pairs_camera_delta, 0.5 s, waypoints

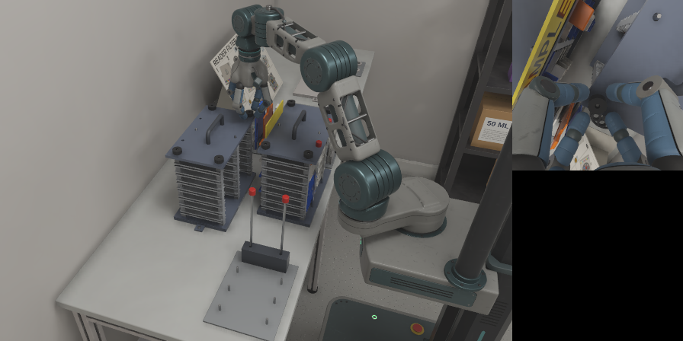R -20 -175 1361, -1 79 61, -85 -33 41, 36, tips 0 -27 158, 28 0 157, 0 27 157, -27 0 158. Base. Camera 951, 1 -79 -62

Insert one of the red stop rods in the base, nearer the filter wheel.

position x=+0 y=+0 z=+0 rotation rx=+0.9 ry=-50.6 rz=-39.5 grip=+1 thumb thumb_x=+0 thumb_y=+0 thumb_z=+0 index index_x=+0 index_y=+0 index_z=+0 middle middle_x=+0 middle_y=+0 middle_z=+0 ring ring_x=-1 ring_y=+0 ring_z=+0 | base forward=+0 left=+0 turn_left=+0.0
